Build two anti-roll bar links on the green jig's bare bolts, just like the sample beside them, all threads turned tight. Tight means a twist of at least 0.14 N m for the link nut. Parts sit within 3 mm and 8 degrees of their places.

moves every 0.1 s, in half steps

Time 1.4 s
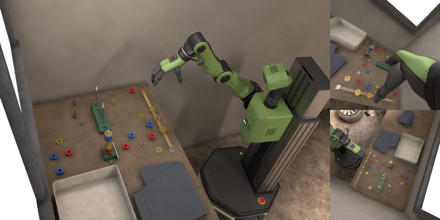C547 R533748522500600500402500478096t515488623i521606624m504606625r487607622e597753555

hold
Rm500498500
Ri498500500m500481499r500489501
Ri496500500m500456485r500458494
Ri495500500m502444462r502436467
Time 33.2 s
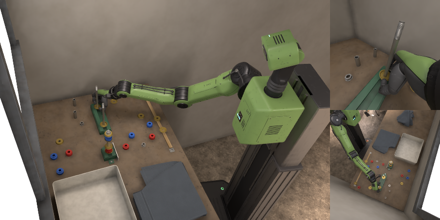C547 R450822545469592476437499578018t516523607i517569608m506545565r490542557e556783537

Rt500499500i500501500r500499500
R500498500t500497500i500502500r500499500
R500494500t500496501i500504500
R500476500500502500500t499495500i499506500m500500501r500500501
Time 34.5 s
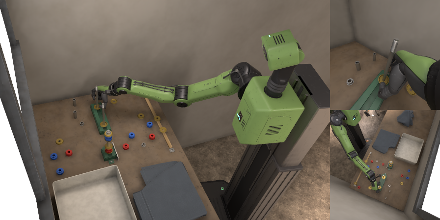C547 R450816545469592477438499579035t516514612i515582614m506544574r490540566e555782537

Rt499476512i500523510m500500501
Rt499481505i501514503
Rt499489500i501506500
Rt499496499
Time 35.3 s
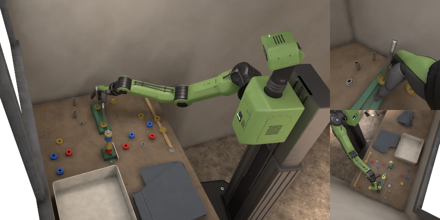C547 R451816546469592477440500580063t515493624i515599626m506544575r490540566e555782538

R539494537494524494500t500512500
R552496547494530494500t500512500i500491499
R562502554496534496500t500512500i500490500
R566504558496536496500t500512500i500489500
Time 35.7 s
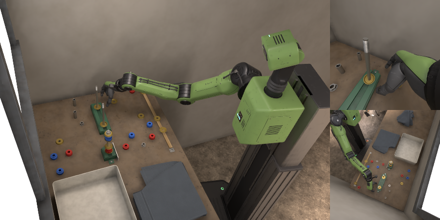C547 R461815555468592479457505590042t515508624i515585625m506544575r490540566e561784544

R569506558497538497500t500504500i500496500
R568504557499538499500t501517498i501484498m500500497r500500498
R571506557500536497500t500502500i500497500m500500499r500500501
R569506558503536497500i500497500r500500501
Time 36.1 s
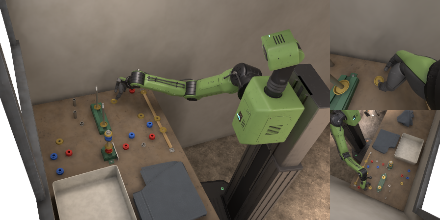C547 R475816567464593487482507598022t516521624i516572625m506544573r490540565e570785554

R569508558504534496500t499495501i499505501m500500502r500500501
R566510558506532497500
R556512557506528497500
R545512554507522496500
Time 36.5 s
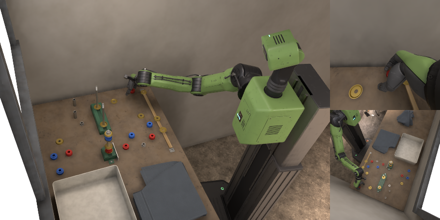C547 R488818580464593499505503600030t515516625i515577626m506544574r490540566e577784562

R530508541507514496500
R520506528506508497500
R510502516
hold
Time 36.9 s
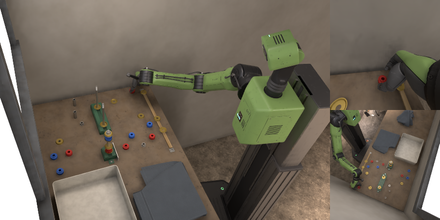C547 R492820586466594504512500599030t515516625i515577626m506544575r490540566e580783565

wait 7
R500500497
hold
hold
hold
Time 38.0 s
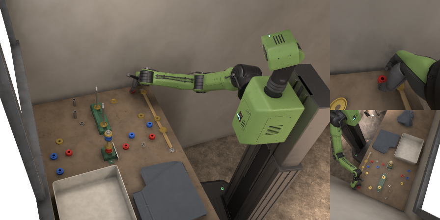C547 R493820586466594504512500599030t515516625i515577626m506544575r490540566e580783565

R501514499500496500500
R501528499500492500500
R501532499500492500500
R501522499500492500500
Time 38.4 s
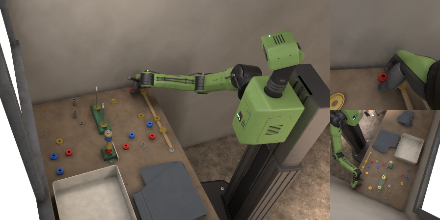C547 R493825586466594503508500600030t515516625i515577626m506544575r490540566e582784565

R501512499
hold
hold
Rt500506500i500494500
Rt500514500i500487500
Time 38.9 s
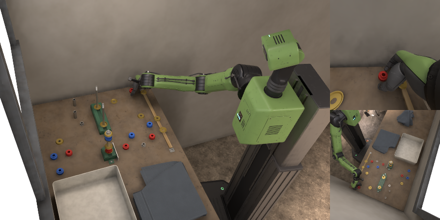C547 R493826586466594502506500600026t515518625i515575626m506544575r490540566e582785565

Rt500514500i500487500
Rt500504499i500496499
Rt501507498i501493498m500500498r500500498
Rt501511497i502488497m500500497r500500497
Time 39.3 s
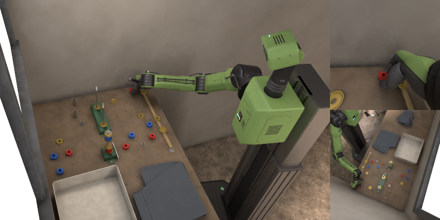C547 R493826586466594502506500600015t515526624i515568625m506544574r490540565e582785565

Rt501512497i502488497
R500494500500502500500t501512497m500500497r500500497
R499488499m500500497r500500497
R490478484500496500500i501489497m500500497
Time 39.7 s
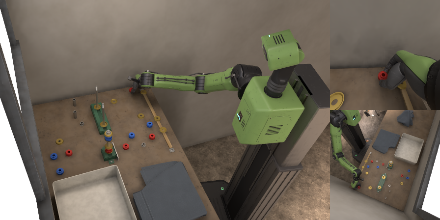C547 R493824586466594503507500600014t515527624i515567625m506544570r490540561e582784565

R480468469500490500500m500500497r500500497
R468452456497484500500
R456440450497480500500m500500497r500501497
R449432449500476500500
